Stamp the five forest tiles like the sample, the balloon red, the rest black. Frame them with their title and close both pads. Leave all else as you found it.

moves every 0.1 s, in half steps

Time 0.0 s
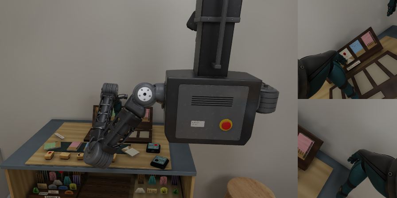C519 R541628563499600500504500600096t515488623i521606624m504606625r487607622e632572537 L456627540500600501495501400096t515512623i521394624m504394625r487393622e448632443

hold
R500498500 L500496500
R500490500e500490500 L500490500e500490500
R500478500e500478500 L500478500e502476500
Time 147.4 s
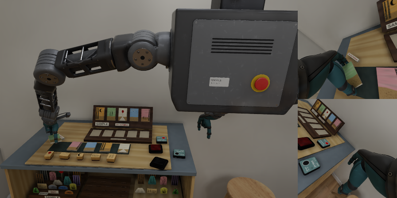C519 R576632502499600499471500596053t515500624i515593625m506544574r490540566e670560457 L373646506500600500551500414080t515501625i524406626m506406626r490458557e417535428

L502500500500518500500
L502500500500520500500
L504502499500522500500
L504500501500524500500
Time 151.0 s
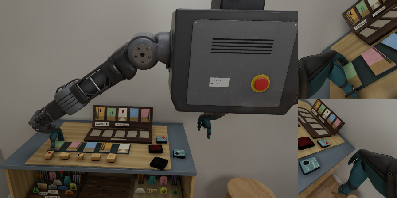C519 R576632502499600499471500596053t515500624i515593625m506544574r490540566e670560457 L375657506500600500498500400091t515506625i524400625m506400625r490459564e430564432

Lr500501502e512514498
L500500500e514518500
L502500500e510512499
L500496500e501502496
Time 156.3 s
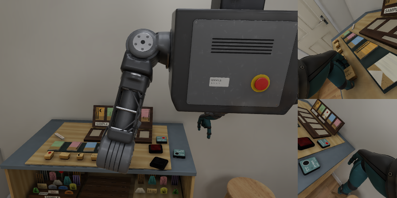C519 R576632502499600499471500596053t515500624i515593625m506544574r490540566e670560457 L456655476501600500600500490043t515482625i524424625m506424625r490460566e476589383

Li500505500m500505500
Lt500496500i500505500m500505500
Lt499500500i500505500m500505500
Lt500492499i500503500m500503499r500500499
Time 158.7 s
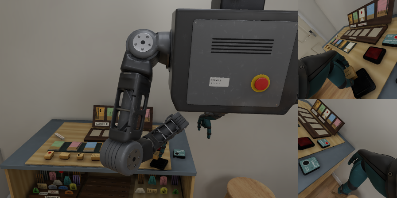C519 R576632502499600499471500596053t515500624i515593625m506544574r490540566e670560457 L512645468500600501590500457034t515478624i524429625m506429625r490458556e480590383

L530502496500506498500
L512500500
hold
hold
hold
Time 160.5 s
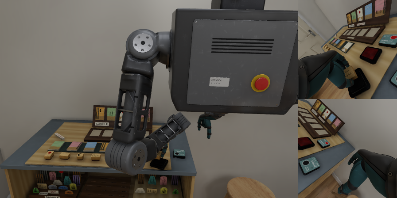C519 R576632502499600499471500596053t515500624i515593625m506544574r490540566e670560457 L512646471501600501591500459034t515478624i524429625m506429625r490458556e483591384

L404488522500494500500e452490501
L389496526500492502500e450488501
L388500524500490500500e454488503
L389502526500490500500
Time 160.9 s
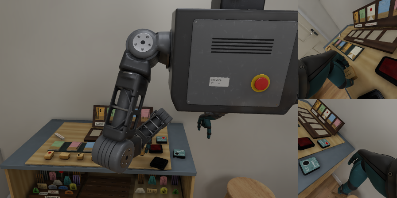C519 R576632502499600500471500596053t515500624i515593625m506544574r490540566e670560457 L490644476501600500593500464034t515478624i524429625m506429625r490458556e473589385

L389500526500492500500
L389500526500492500500
L388502524500492500500e461488512
L388502524500490502500e460488516
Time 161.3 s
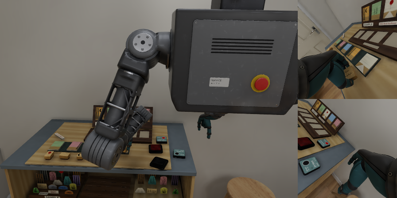C519 R576632502499600499471500596053t515500624i515593625m506544574r490540566e670560457 L467644482501600500595499470034t515478624i524429625m506429625r490458556e465587386

L389500526500490502500e462490518
L389500526500492500500e467492521
L389500526500492500500e467492523
L389500526500492500500e467492525
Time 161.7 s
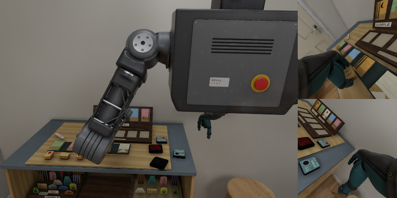C519 R576632502499600499471500596053t515500624i515593625m506544574r490540566e670560457 L444645488501600500597499476034t515478624i524429625m506429625r490458556e458585391

L389500526500490502500e470492529
L389500526502490502500e470492533
L389502526502492500500e469492535
L390502524500492500500e469492539
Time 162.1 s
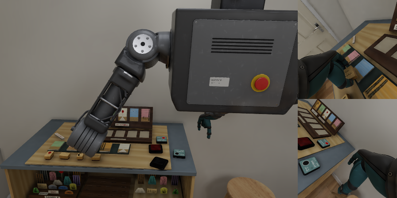C519 R576632502499600500471500596053t515500624i515593625m506544574r490540566e670560457 L421645493501600501598499482034t515478624i524429625m506429625r490458556e451583397

L390500524500492500500e470490545
L391500526500490500500e471488549
L389500526500490500500e470486555
L391500526500492502500
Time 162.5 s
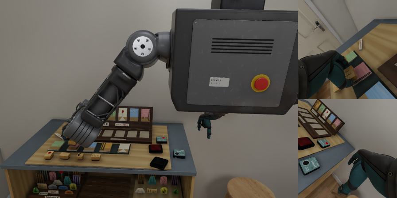C519 R576632502499600500471500596053t515500624i515593625m506544574r490540566e670560457 L398645499502600500599498489034t515478624i524429625m506429625r490458556e445581408

L394500523500492502500
L410500519500492502500t505463486r500499500
L428500516
L453500511500496500500
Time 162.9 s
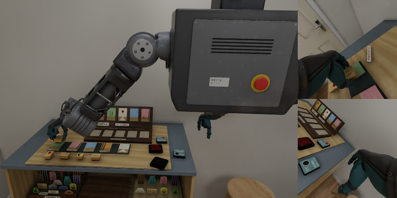C519 R576632502499600500471500596053t515500624i515593625m506544574r490540566e670560457 L381645503501600501600499494034t516478624i524429625m506429625r490457556e441578420

L471502506
L484500504
L492500501
L498500500
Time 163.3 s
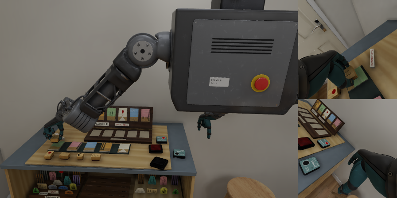C519 R576632502499600499471500596053t515500624i515593625m506544574r490540566e670560457 L375645505501600500600499495034t516478624i524429625m506429625r490457556e440577423

hold
hold
L501512506500496502500
L499524510500494502500
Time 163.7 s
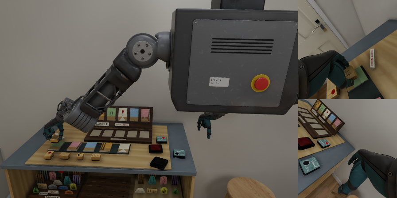C519 R576632502499600499471500596053t515500624i515593625m506544574r490540566e670560457 L375647505501600501600499497034t516478624i524429625m506429625r490457556e441577424

L502532512
L499530506500498502500
L498528502500498502500
L500522500
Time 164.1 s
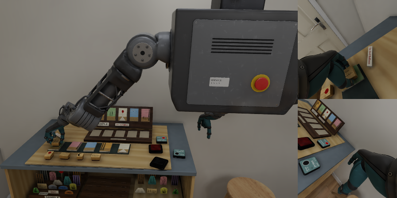C519 R576632502499600499471500596053t515500624i515593625m506544574r490540566e670560457 L374653507500600501600500499034t516478624i524429625m506429625r490457556e443578429

L500512500
L504510497
L504498497
L506486497
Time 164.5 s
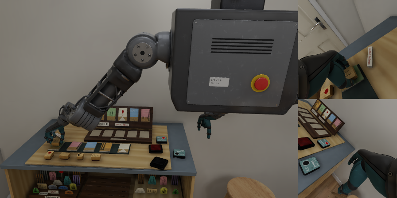C519 R576632502499600499471500596053t515500624i515593625m506544574r490540566e670560457 L375652507500600501600500499034t516478624i524429625m506430625r490457556e443578429

L511466494
L523452491e490496459
L552462482500502500500t503463486m499517494e498504442
L581478472e510512432
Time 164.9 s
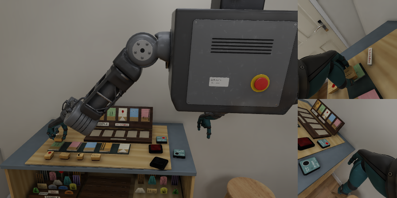C519 R575632502499600499471500596053t515500624i515593625m506544574r490540566e670560457 L382645504499600501600501498034t516478624i524429625m506429625r490457556e442578421

L600494465500502498500
L602498465
L602500465500502500500
L602500463
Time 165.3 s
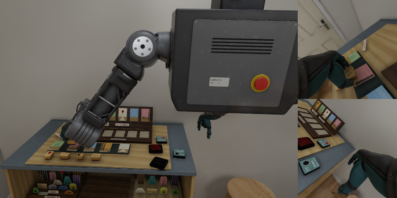C519 R576632502499600499471500596053t515500624i515593625m506544574r490540566e670560457 L403644496499600501600501497034t516478624i524429625m505429625r490457556e447582407

L602502463500502498500e529510447
L602500465500502498500e527506452
L602500465e530506455
L604502465498504498500
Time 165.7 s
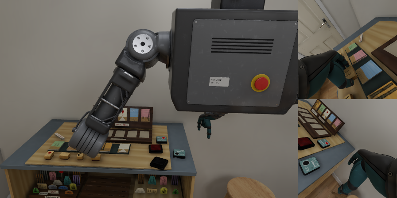C519 R576632502499600499471500596053t515500624i515593625m506544574r490540566e670560457 L424644488500600501600500495034t516478624i524429625m505429625r490457556e453584396

L602502465
L600500465
L600504463500502500500e533504465
L596508466t502463486e530502469
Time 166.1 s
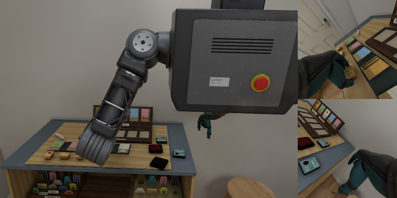C519 R576632502499600499471500596053t515500624i515593625m506544574r490540566e670560457 L445644481500600501600500493034t516478624i524429625m505429625r490457556e461586388

L579518470e527504478
L560528479500502498500
L535542489
L512546496
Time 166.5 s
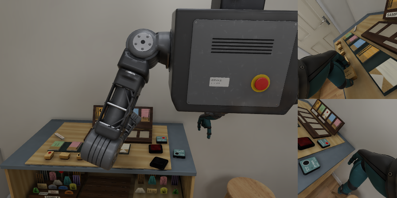C519 R576632502499600499471500596053t515500624i515593625m506544574r490540566e670560457 L456651477500600501600500492034t515478624i523429625m505429625r490457556e466586385

L500538500
L500526500
L500514500
hold
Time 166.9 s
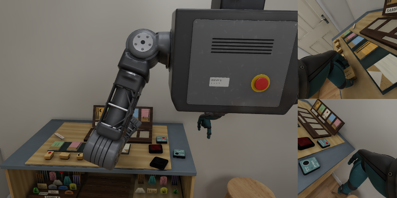C519 R576632502499600499471500596053t515500624i515593625m506544574r490540566e670560457 L456656477501600501600499492034t515478624i524429625m506429625r490457556e467587385

hold
Lt503472491i499514496m500514495
Lt501490498i500505499m500505499
Lt500501500i500499500m500499500
Lt500503500i500497500m500497500
Lt500504500i500495500m500495500
Lt500509500i500489500m500490500r500502504
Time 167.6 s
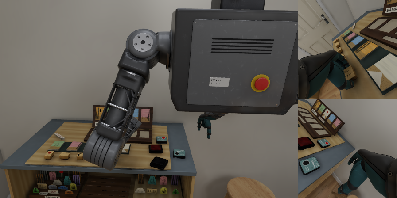C519 R576632502499600499471500596053t515500624i515593625m506544574r490540566e670560457 L456656477501600501600499492043t514482624i524425625m506425625r490457556e467587385

Lt500507500i500492500m500493500r500501505
Lt500504500i500497500r500501505
L500498500t501500500m501500500r500501505
L500486500i500501500r500501504
